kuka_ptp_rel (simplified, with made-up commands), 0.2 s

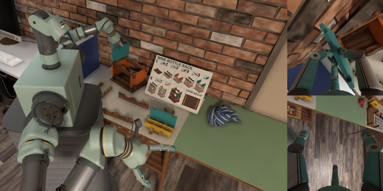R joints 53 81 -25 141 113 -92 137, 408 -306 397, 61 26 -75, 56 -81 18, 142, tips 0 -82 147, 71 41 147, -71 41 147. L joints 118 119 -102 105 -146 94 -88, 249 736 273, 36 39 -85, 71 -70 -2, 5, tips 0 15 146, 5 -6 144, -6 -6 144. Torso joints 497. Base. Camera 323 -710 1020, 7 76 -64, 100 -4 6

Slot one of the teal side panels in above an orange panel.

L: PTP_REL {A1 -0.07, A2 -0.15, A3 -0.38, A4 -0.51, A5 0.26, A6 -0.30, A7 -0.14}
L: GRIP(18.9)
